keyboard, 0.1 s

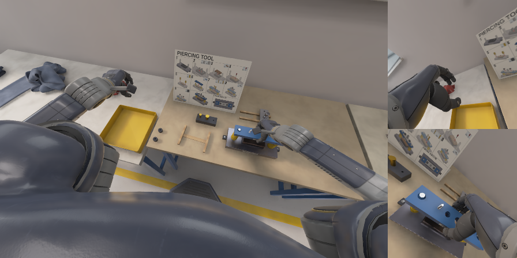R 319 579 273, -2 100 -2, 20 2 98, 48, tips 16 15 125, 20 77 126, 3 77 126, -13 77 122, -28 76 109. L -286 420 424, -3 94 34, 7 34 -94, 43, tips 15 -18 124, 24 -75 126, 6 -75 126, -10 -40 66, -21 -39 59. Base. Head 14 62. Camera 693, 0 88 47, 100 0 0

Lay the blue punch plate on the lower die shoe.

R> a1 f2 x15
